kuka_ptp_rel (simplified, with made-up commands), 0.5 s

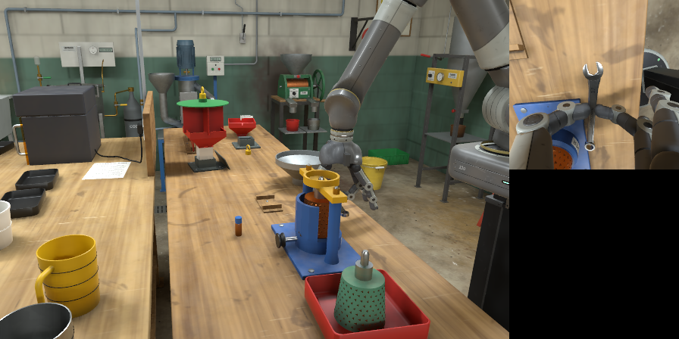R joints 25 24 -12 130 3 30 143, 383 -237 62, 0 0 -100, -96 29 0, 5, tips 0 -18 159, 30 97 176, 0 11 160, -30 95 176. Torso joints 812. Camera 982 648 486, -35 -89 -30, -93 37 0

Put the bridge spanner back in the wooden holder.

PTP_REL {A1 4.98, A2 1.65, A3 4.43, A4 -3.90, A5 -4.77, A6 2.03, A7 -17.77}
GRIP(0.0)
